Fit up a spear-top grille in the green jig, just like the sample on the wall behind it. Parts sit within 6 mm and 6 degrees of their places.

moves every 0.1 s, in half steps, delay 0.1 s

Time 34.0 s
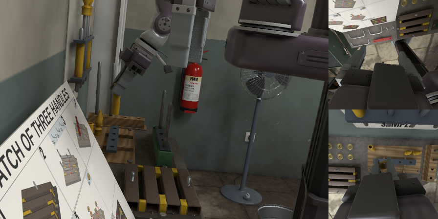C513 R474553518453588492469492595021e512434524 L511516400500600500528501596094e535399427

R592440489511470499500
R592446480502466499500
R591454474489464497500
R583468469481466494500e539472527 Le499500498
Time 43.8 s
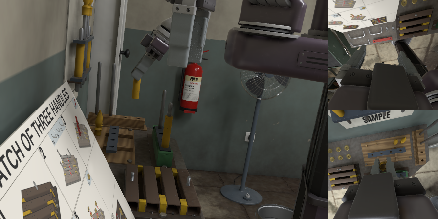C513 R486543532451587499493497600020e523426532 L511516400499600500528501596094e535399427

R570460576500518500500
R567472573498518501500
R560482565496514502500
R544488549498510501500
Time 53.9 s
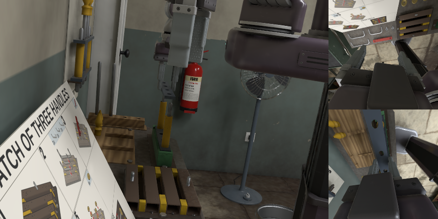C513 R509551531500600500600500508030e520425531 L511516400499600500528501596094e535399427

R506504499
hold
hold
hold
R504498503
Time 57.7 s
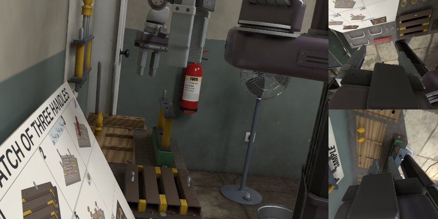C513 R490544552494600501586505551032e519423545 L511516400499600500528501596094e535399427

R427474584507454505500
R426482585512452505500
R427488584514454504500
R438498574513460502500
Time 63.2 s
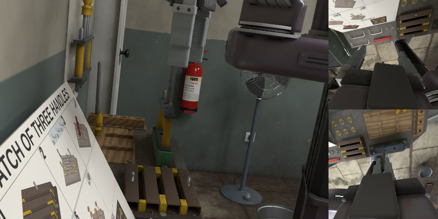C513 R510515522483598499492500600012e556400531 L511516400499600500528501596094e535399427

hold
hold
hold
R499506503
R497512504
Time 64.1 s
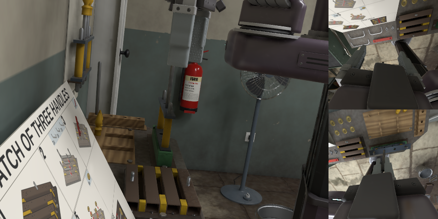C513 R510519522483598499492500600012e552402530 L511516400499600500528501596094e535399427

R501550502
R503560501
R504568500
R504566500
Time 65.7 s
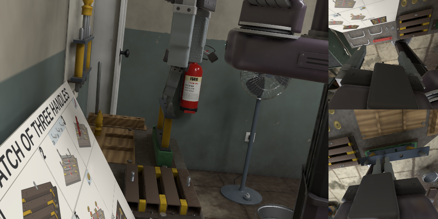C513 R510553522482598499492500600012e543431528 L511516400499600500528501596094e535399427

hold
R501500502
R501500502500500500500
R499498503
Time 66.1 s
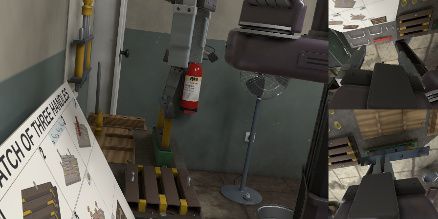C513 R510553522482598498492500600012e543431528 L511516400499600500528501596094e535399427

R501500502501500502514
hold
hold
hold
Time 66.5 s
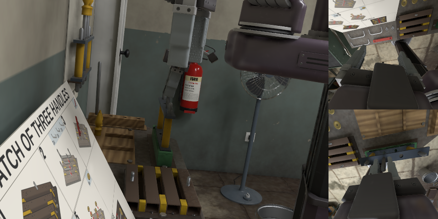C513 R510553522482598499492499600026e544432528 L511516400499600500528501596094e535399427

R499496503
R501486502
R501470502
R501446502
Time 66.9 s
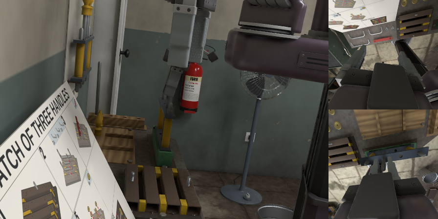C513 R509552522481598499492499600026e544431528 L511516400499600500528501596094e535399427

R500426504
R492428511
R486442517499500498500
R489468513
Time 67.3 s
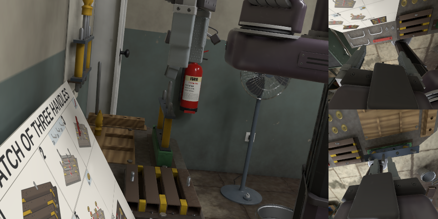C513 R509538523481598499492500600026e544417529 L511516400499600500528501596094e535399427

R495490507
R500498504e511504503 Le499500498
R491498516500500500506e503504510
R464494540e476502522 Le497498499
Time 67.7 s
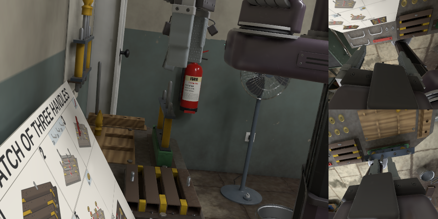C513 R507535525482598498492500600026e542413529 L511516400500600500528501596094e535399427

R441494563502500499500
R426498578504500498500
R420500584506500499500
R423502585506500499500
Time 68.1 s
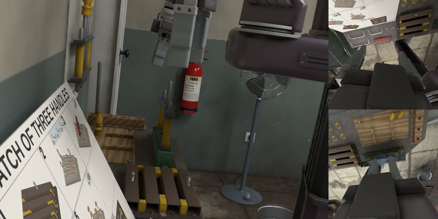C513 R496534535483599499492500600032e536415536 L511516400499600500528501596094e534399426

R426500583
R425500581504500500500
R424504582506502499500
R424508582505502497500
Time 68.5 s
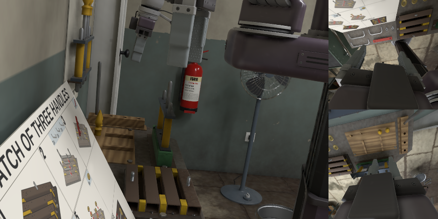C513 R478534554484599501491497600032e525422546 L511516400499600500528501596094e534399426

R424510579
R424514579500500500500
R427516575498500501500
R433518570496500502500
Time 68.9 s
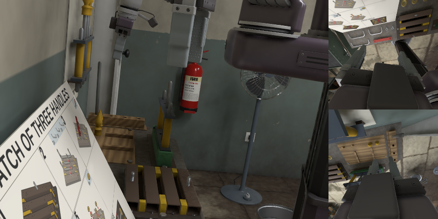C513 R464537568486599502492497600032e518430553 L511516400499600500528501596094e534399426

R447518558
R465514541499500503500
R479508525
R491502512
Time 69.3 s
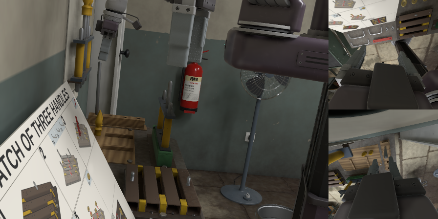C513 R452541580486599499492500600032e512442560 L511516400499600499528501596094e535399426

R496500505
hold
hold
R503498501
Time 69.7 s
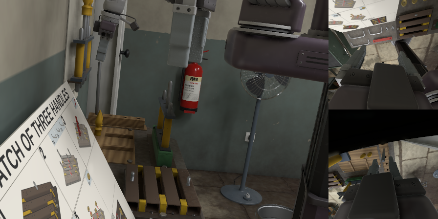C513 R450541582485599500492499600032e511445561 L511516400499600499528501596094e535399426

hold
hold
R503510501
R504522498
R502536499
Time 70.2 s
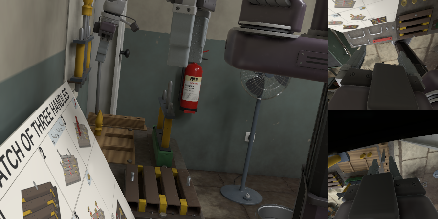C513 R450543582485599500492499600032e510446561 L511516400499600499528501596094e534399426

R500544500
R500542500
R500530500500498500500
R500516500
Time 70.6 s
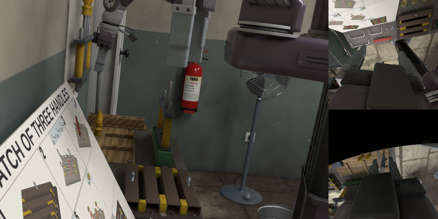C513 R449551582486599500492499600032e509451562 L511516400499600499528501596094e534399426

R500506500
hold
hold
R503498501500500500468
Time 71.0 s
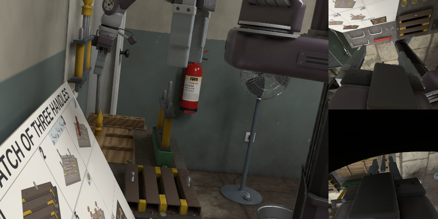C513 R449553582486599499491499600032e508453562 L511516400499600499528501596094e534399426

hold
hold
hold
R504496500
R504486500
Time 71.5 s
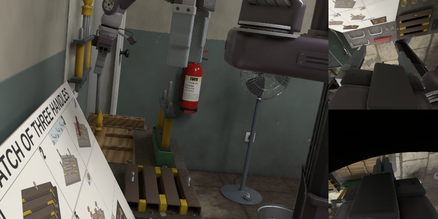C513 R449553582486599499491499600012e508453562 L511516400499600499528501596094e534399426

R502472499
R500450500
R502434499
R507426496
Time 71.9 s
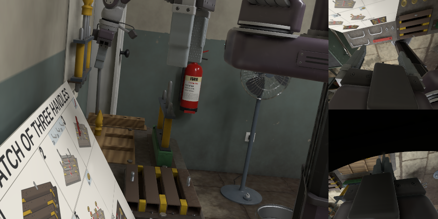C513 R449546582486599499491499600012e509450562 L511516400499600499528501596094e535399426

R518428491502500499500
R536436478504502500500
R555442464506502499500
R569448451
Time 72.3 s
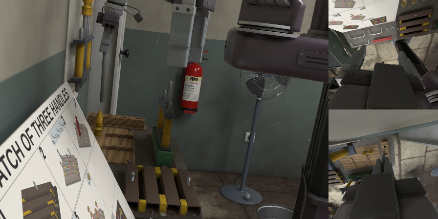C513 R454532578485599502492497600012e514437559 L511516400500600499528501596094e535399426

R577446445504500498500
R580446446
R579448444
R579450444497500499500
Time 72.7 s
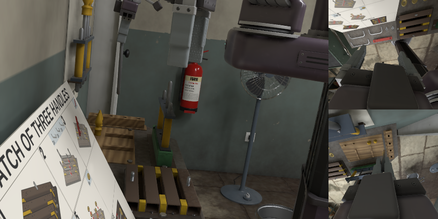C513 R470521567486599505492494599012e526421551 L511516400500600499528501596094e534399426

R581454443
R584460441496500502500
R585468438
R587480438496498500500
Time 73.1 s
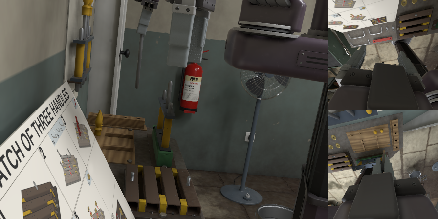C513 R486513555484599503492495600012e541409543 L511516400500600499528501596094e534399426

R587494438493498499500
R579506444492500502500
R569514451494500501500
R549516465e518494488
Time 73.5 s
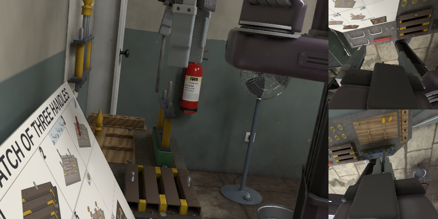C513 R503512542482598500492499600012e556403538 L511516400499600499528501596094e534399426

R532514479e499492494 Le502502504
R517508489
R509504495
hold
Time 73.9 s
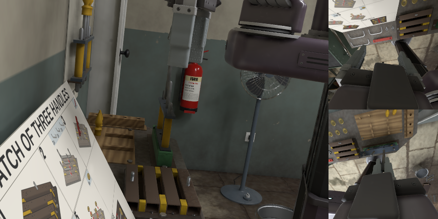C513 R509515537483599499491500600012e558401537 L511516400499600499528501596094e535399427

hold
hold
hold
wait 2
R500504500
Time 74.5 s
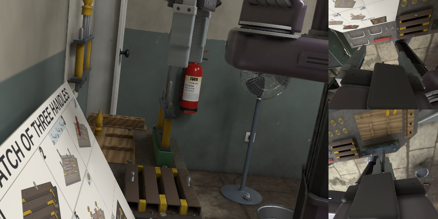C513 R509515537483599499491500600012e558401537 L511516400499600500528501596094e535399427

R499512498
R499518498
R500520500
R503526501
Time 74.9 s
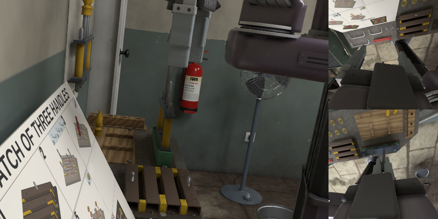C513 R508518537483599499491500600012e555403536 L511516400499600500528501596094e535399427

R503536501
R503550501
R503560501
R503566501
